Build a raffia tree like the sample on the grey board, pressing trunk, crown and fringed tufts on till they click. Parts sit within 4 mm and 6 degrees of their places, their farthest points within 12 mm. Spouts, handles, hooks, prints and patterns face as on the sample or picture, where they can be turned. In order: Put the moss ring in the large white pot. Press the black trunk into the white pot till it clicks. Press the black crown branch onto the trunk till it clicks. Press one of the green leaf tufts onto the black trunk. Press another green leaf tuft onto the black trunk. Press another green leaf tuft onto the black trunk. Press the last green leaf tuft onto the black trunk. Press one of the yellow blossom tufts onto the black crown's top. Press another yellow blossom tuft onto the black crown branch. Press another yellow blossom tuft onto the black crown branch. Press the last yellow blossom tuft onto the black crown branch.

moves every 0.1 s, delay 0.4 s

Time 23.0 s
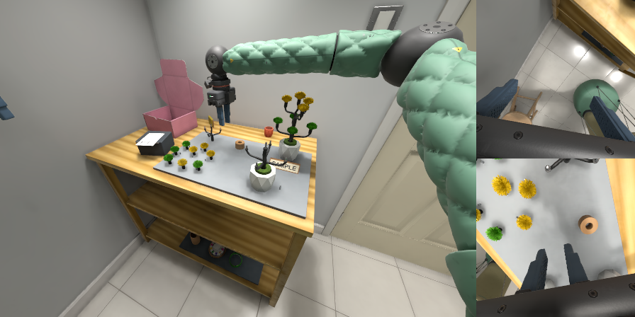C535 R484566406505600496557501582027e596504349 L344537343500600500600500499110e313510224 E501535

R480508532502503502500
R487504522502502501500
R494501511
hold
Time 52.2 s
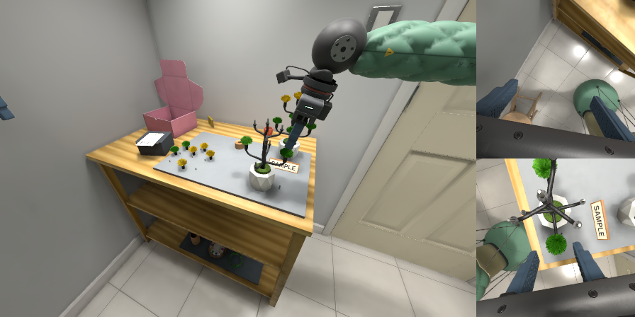C534 R535552346480598508540500592052e665511303 L343537344500600500600500499110e312510224 E501535

R461495528499492497500e456486539
R459510530499493498500e456494541
R460519528500495498500e457500539
R461525527500495498500e457503537
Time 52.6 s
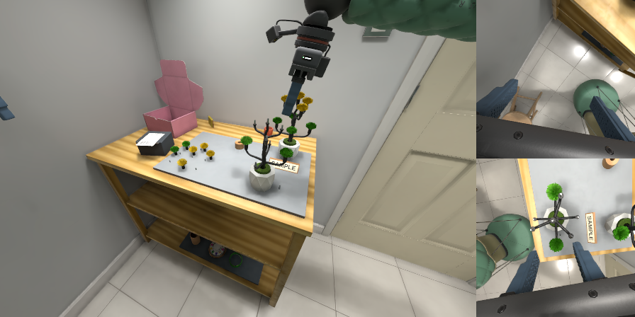C534 R528532351484599505529500596052e656500308 L343537344500600500600500499110e312510225 E501535

R461526526500495498500
R461527527501496499500
R461527527501496499500
R461527527500495498500
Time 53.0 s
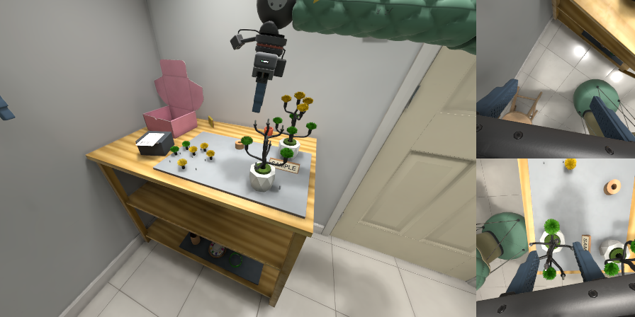C535 R510538364488599502520501598052e639497323 L343537344500600500600500499110e313510224 E501535

R461526527500495498500e453511529
R462527527501496499500e453511526
R461527527501496499500e452514525
R462526526501496499500e451517524
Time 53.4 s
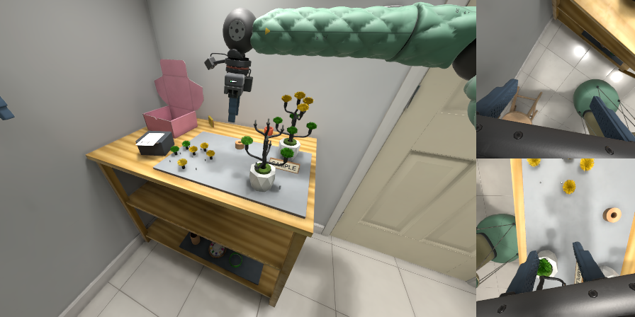C535 R493549376491600500513501599052e621499336 L343537343500600500600500499110e313510224 E501535

R461527527500495498500e449517522
R462526527500495498500e449519520
R461526527501495498500
R461526527501496499500
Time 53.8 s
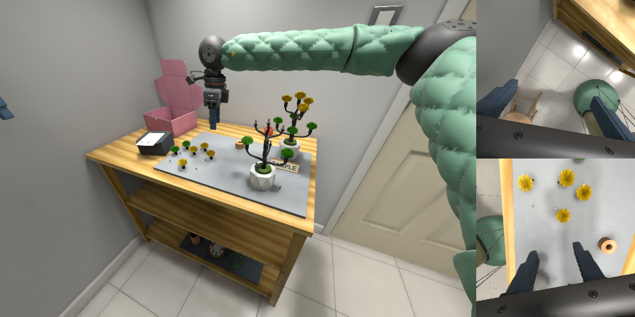C535 R476561388494600500506501600052e602503347 L344537343500600500600500499110e313510224 E501535

R462525527501496499500
R464525526501496498500
R465524525501496498500
R472519520501497499500
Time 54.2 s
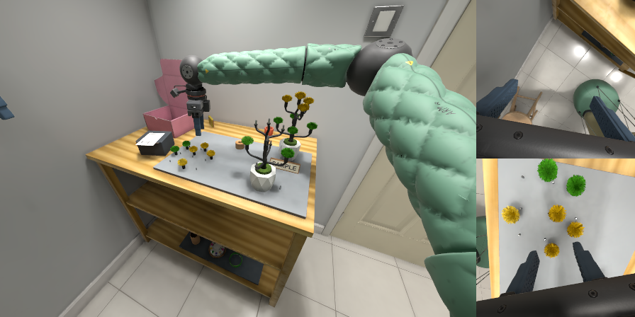C535 R458574400497600499499501600052e581510355 L344537343500600500600500499110e313510223 E501535

R481512513501498500500
R492504506
hold
hold
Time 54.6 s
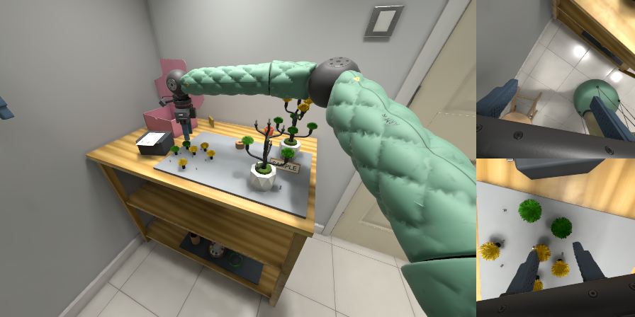C535 R443585411500600499493501600052e561519359 L344537343500600500600500499110e314510223 E501535

hold
R500506498501499500500
R500513498
R500516498
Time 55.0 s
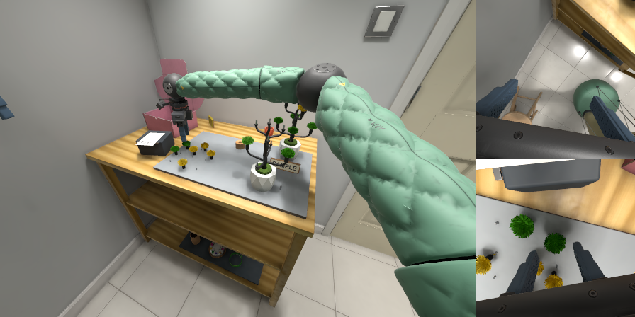C535 R439587413500600499492501600052e554522360 L344537343500600500600500499110e314510223 E501535

R501516499
R501514499
R501512499e492508501
R501506499e491506501
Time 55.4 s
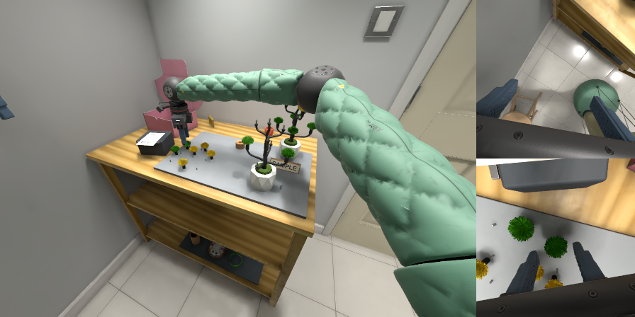C535 R439591413500600500491500600052e554523360 L344537343500600500600500499110e314510223 E501535

hold
R501498499500499500468
hold
hold
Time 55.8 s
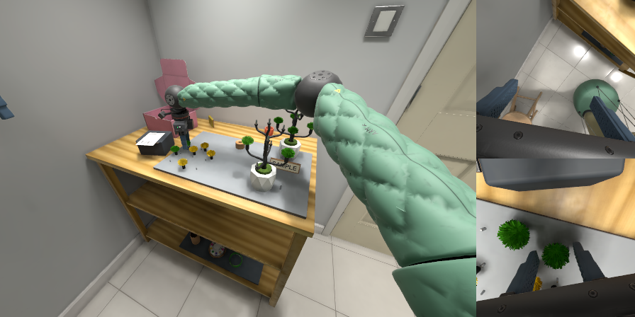C535 R439598413500600500491500600052e554526361 L344537343500600500600500499110e314510223 E501535

hold
hold
hold
R501490499
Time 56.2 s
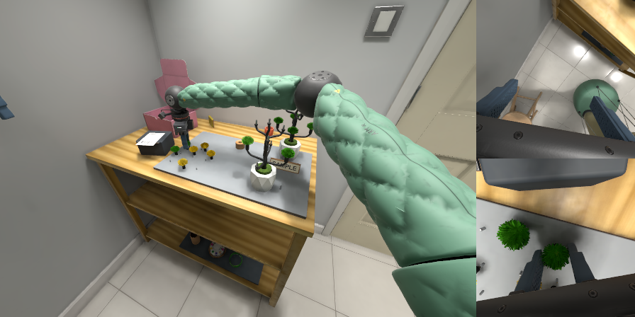C535 R439598413500600500490500600037e554526361 L344537343500600500600500499110e314510223 E501535

R502479498500498500500
R508466495500493500500
R516458491500487500500
R526458486500484500500
R536461481500483500500
R542469478500484500500
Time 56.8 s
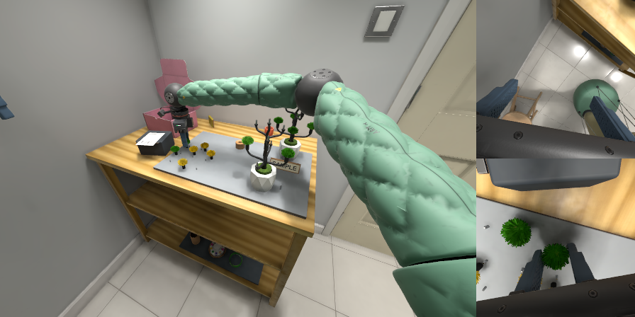C535 R439594413500600500489500599037e554524360 L344537343500600500600500499110e314510223 E501535

R545474476499484500500e542490493
R547480475499484500500e543493492
R547484474499485500500e544496491
R550486473500486499500
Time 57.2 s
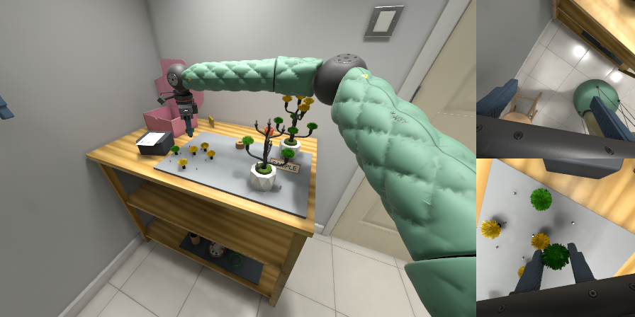C535 R449577408500600501468499595037e567516358 L344537343500600500600500499110e314510223 E501535

R550488474500486499500
R550489474499486500500
R550489473499486500500
R549489473499486499500e543502483
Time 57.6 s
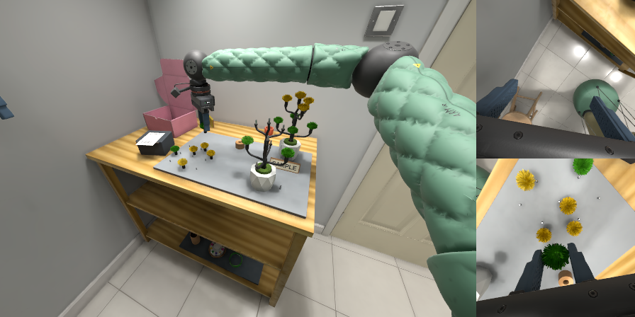C535 R468568398499600501447499585037e588511354 L344537343500600500600500499110e313510223 E501535

R549489474499486499500e542502481
R549489474499487500500e544505479
R550489473500487500500e544507477
R550488474500486499500e542507476
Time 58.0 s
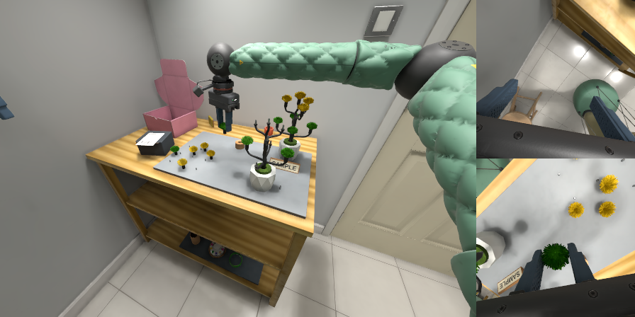C535 R489563387499600501430499572037e610511347 L344537343500600500600500499110e313510224 E501535

R545490476499487499500e536508478
R535492481499490500500e527506482
R525494487499493500500
R512496493
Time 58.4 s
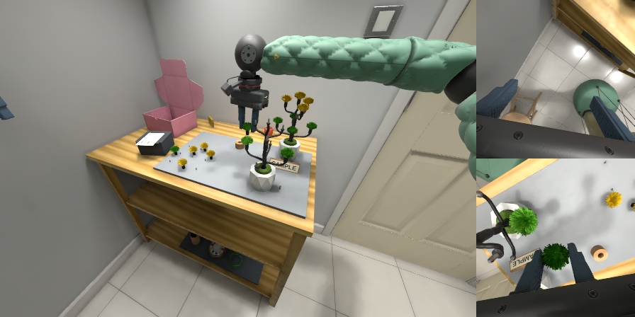C535 R510559376499600501417499556037e631512337 L343537343500600500600500499110e313510224 E501535

hold
hold
hold
R503504498
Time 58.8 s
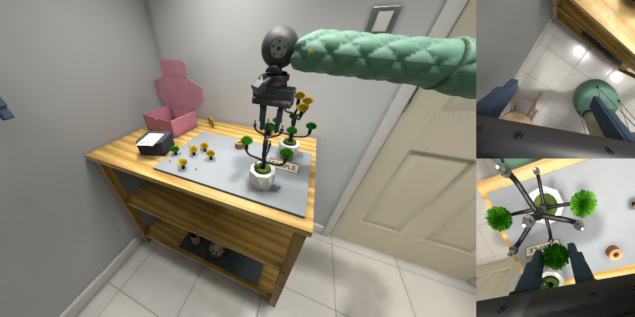C535 R525556368500600500409499542037e644514328 L343537343500600500600500499110e312511224 E501535

R503510497
R502512498
R501510499
R501508499
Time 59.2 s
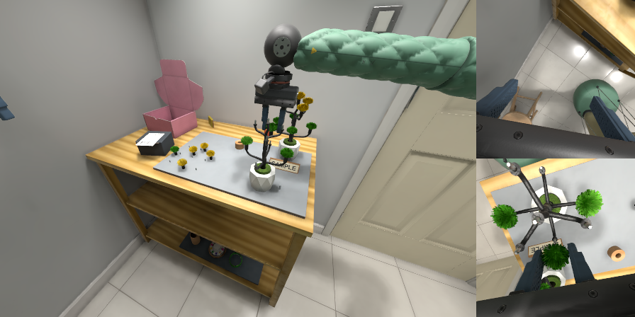C535 R526556368500600500409500542037e645514327 L343537344500600500600500499110e313510224 E501535

R501508499
R501510498
R501510498
R501510497
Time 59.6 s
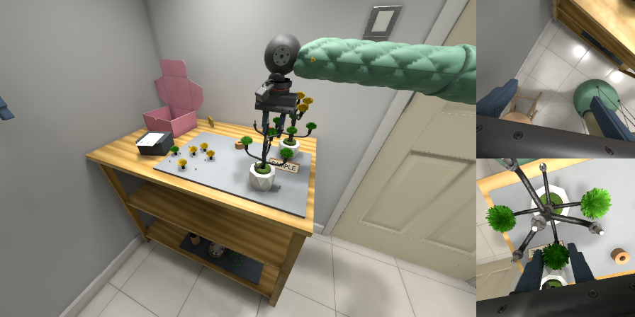C535 R526560367500600500409500542037e645517328 L343537343500600500600500499110e312510224 E501535

R500513497500500500500
R500514496
hold
hold
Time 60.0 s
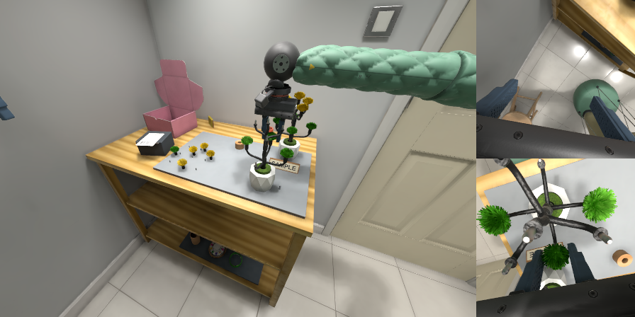C535 R526564368500600500409500542037e646519328 L343537343500600500600500499110e313510224 E501535

hold
R501506498e498501502
R501499499
R501497499
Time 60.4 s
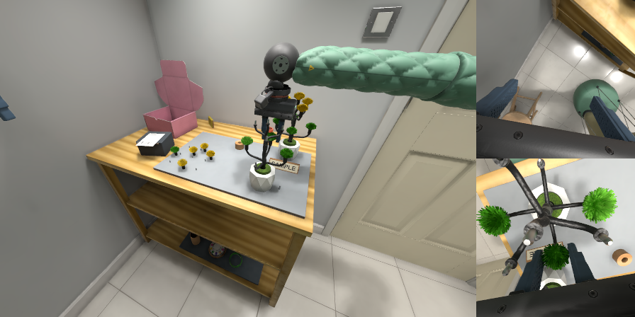C534 R526564368500600501409500542037e646519329 L343537344500600500600500499110e313511225 E501535

hold
hold
hold
hold
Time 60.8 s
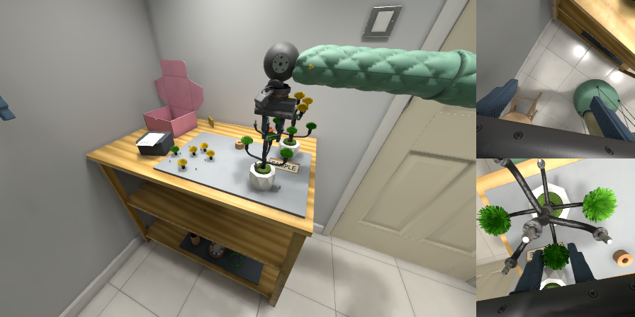C535 R526563368500600500409500542037e646518328 L343537344500600500600500499110e313510224 E501535

R501497499500500500515
R501498499
hold
hold
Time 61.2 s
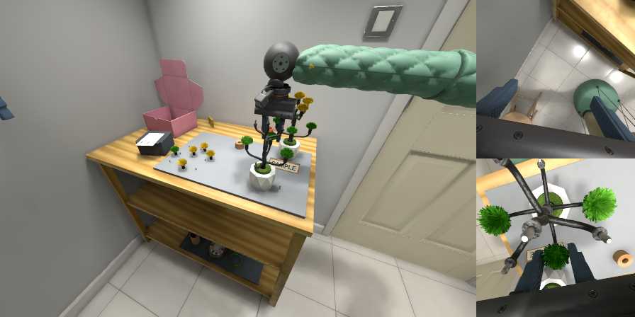C535 R526563368500600500409500542037e646518328 L343537343500600500600500499110e313510224 E501535

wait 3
R501491499
R501482499
R500477499500504501500
R498477501500508501500
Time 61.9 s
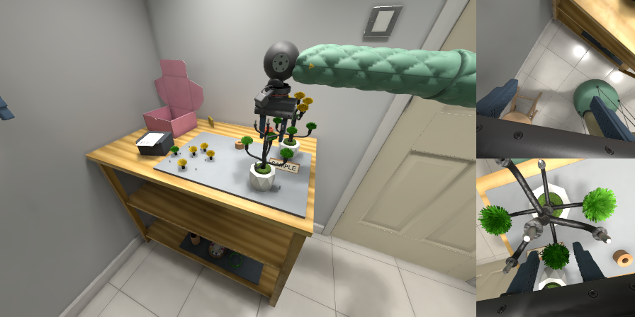C535 R526563368500600500409500542052e646518328 L343537343500600500600500499110e313510224 E501535

R493481505499513501500e488488505
R487486509498517501500e483487508
R483493512498518501500
R481497514499519501500
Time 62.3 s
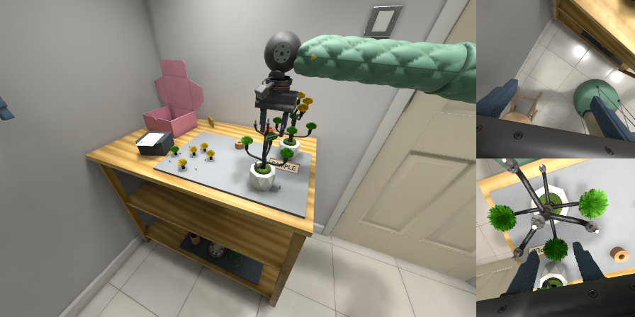C535 R526557368500600500410500544052e645516327 L343537343500600500600500499110e313510224 E501535

R478502516499519502500
R476505518499519502500
R475508519499519502500
R473510520500519502500e471498518
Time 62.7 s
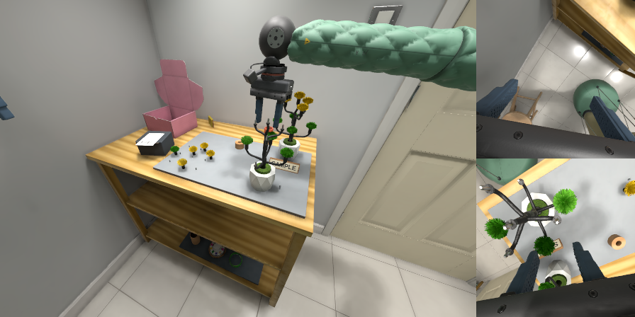C535 R521551372498600498423500563052e640510330 L343537344500600500600500499110e313510224 E501535

R473511520500518502500e472499517
R471512520500518502500e470501518
R471513518500518502500e471503517
R470513516500519502500
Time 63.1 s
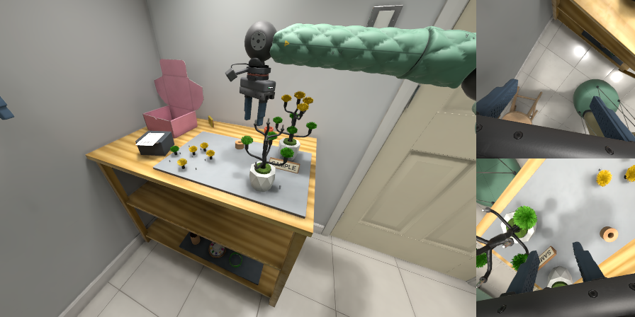C535 R510554379495600496444500583052e630509336 L343537343500600500600500499110e313510224 E501535

R470513514500519503500
R469512513500519503500
R469512511501518503500
R468512510501518502500e468501513
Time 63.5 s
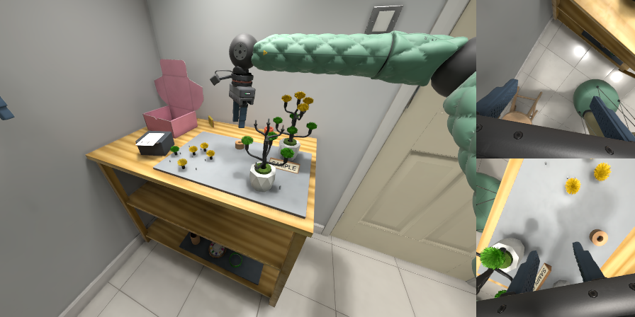C535 R497560388492600497469500595052e619508342 L343537343500600500600500499110e313510224 E501535

R468512509501518502500e467500512
R466512508501519503500e466501512
R467513506501519503500e467502511
R467513505501518502500
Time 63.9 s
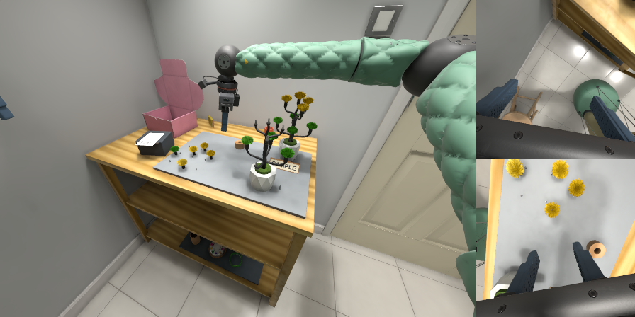C535 R483566394488599500497500600052e608509347 L343537343500600500600500499110e313510224 E501535

R467512504501518502500
R466512503501519502500
R466512502501519503500
R466512502502518503500
